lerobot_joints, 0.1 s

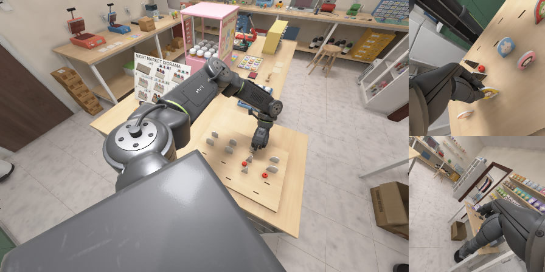R joints 12 103 15 123 78 -58 44, 480 -350 1312, 38 0 -92, 92 0 38, 81, tips 13 -10 103, 18 89 104, 3 90 105, -11 90 102, -24 88 86. L joints 86 38 -120 70 131 -72 -138, 498 226 902, 16 -8 -98, 87 48 10, 0, tips 12 -30 105, 21 -42 106, 5 -45 105, -8 -34 53, -17 -33 48. Torso joints 812. Base. Head 57 54. Camera 94 61 1473, 32 50 -80, 84 -55 0
{"right_j1.pos": 12.0, "right_j2.pos": 102.9, "right_j3.pos": 15.0, "right_j4.pos": 123.0, "right_j5.pos": 78.2, "right_j6.pos": -57.6, "right_j7.pos": 43.6, "right_grip.pos": 100, "right_thumb_x.pos": 12.6, "right_thumb_y.pos": -10.4, "right_thumb_z.pos": 103.3, "right_index_x.pos": 17.7, "right_index_y.pos": 89.0, "right_index_z.pos": 104.3, "right_middle_x.pos": 3.3, "right_middle_y.pos": 89.7, "right_middle_z.pos": 105.3, "right_ring_x.pos": -10.5, "right_ring_y.pos": 89.9, "right_ring_z.pos": 102.2, "right_little_x.pos": -23.7, "right_little_y.pos": 87.9, "right_little_z.pos": 85.7, "left_j1.pos": 85.7, "left_j2.pos": 37.6, "left_j3.pos": -120.0, "left_j4.pos": 69.5, "left_j5.pos": 131.0, "left_j6.pos": -72.2, "left_j7.pos": -138.2, "left_grip.pos": 0, "left_thumb_x.pos": 12.3, "left_thumb_y.pos": -30.5, "left_thumb_z.pos": 104.9, "left_index_x.pos": 20.6, "left_index_y.pos": -42.4, "left_index_z.pos": 105.6, "left_middle_x.pos": 4.8, "left_middle_y.pos": -44.6, "left_middle_z.pos": 105.0, "left_ring_x.pos": -8.0, "left_ring_y.pos": -33.9, "left_ring_z.pos": 52.7, "left_little_x.pos": -17.4, "left_little_y.pos": -32.6, "left_little_z.pos": 47.7, "t1.pos": 811.7, "forward.pos": 0.0, "left.pos": 0.0, "turn_left.pos": 0.0, "pan.pos": 56.9, "tilt.pos": 53.6}

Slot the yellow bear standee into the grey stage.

{"right_j1.pos": 12.0, "right_j2.pos": 102.8, "right_j3.pos": 15.0, "right_j4.pos": 123.1, "right_j5.pos": 78.0, "right_j6.pos": -57.5, "right_j7.pos": 43.6, "right_grip.pos": 100, "right_thumb_x.pos": 12.5, "right_thumb_y.pos": -10.3, "right_thumb_z.pos": 103.3, "right_index_x.pos": 17.8, "right_index_y.pos": 89.0, "right_index_z.pos": 104.3, "right_middle_x.pos": 3.3, "right_middle_y.pos": 89.6, "right_middle_z.pos": 105.3, "right_ring_x.pos": -10.6, "right_ring_y.pos": 89.9, "right_ring_z.pos": 102.2, "right_little_x.pos": -23.7, "right_little_y.pos": 87.8, "right_little_z.pos": 85.8, "left_j1.pos": 87.6, "left_j2.pos": 38.6, "left_j3.pos": -119.7, "left_j4.pos": 71.5, "left_j5.pos": 130.8, "left_j6.pos": -73.2, "left_j7.pos": -136.9, "left_grip.pos": 0, "left_thumb_x.pos": 13.5, "left_thumb_y.pos": -38.2, "left_thumb_z.pos": 102.9, "left_index_x.pos": 19.0, "left_index_y.pos": -37.5, "left_index_z.pos": 103.8, "left_middle_x.pos": 4.6, "left_middle_y.pos": -41.9, "left_middle_z.pos": 103.8, "left_ring_x.pos": -8.0, "left_ring_y.pos": -34.0, "left_ring_z.pos": 51.3, "left_little_x.pos": -16.8, "left_little_y.pos": -32.6, "left_little_z.pos": 46.5, "t1.pos": 812.0, "forward.pos": 0.0, "left.pos": 0.0, "turn_left.pos": 0.0, "pan.pos": 56.8, "tilt.pos": 53.5}
